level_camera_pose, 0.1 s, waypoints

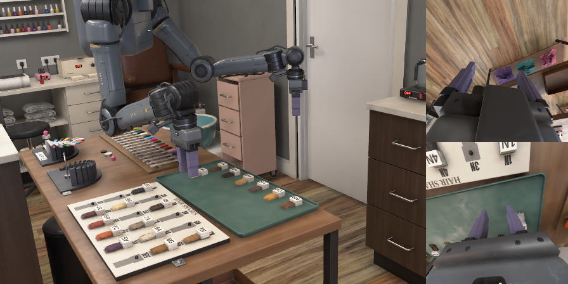R -98 457 1220, 0 100 0, -52 0 86, 41. L 294 456 1811, 0 100 0, -14 0 -99, 94. Base. Camera 511, -2 30 95, 100 7 0
R475614555500600500448500586041 L574614703500600500486500401094 B500500500

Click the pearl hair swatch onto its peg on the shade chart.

R483614572500600500451500587041
